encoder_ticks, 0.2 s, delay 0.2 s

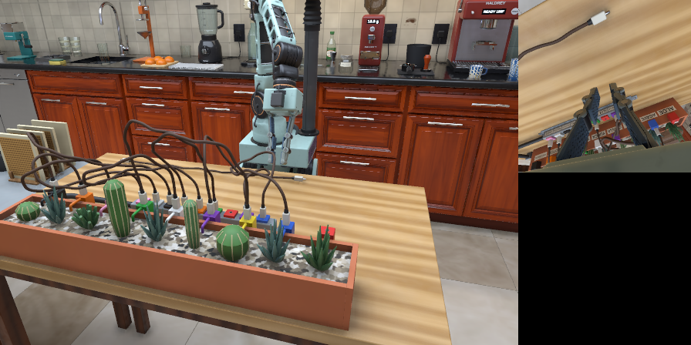R joints -53 -4 -28 124 -21 36 48, 462 141 108, 46 2 -89, 13 99 9, 23. Torso joints 184. Base. Camera 1402 372 508, -87 -27 -42, -28 96 -2
1446,2000,1734,3454,1811,2460,2596,23,184,0,0,2048

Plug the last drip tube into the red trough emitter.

1481,2029,1665,3395,2117,2572,2499,23,184,0,0,2048
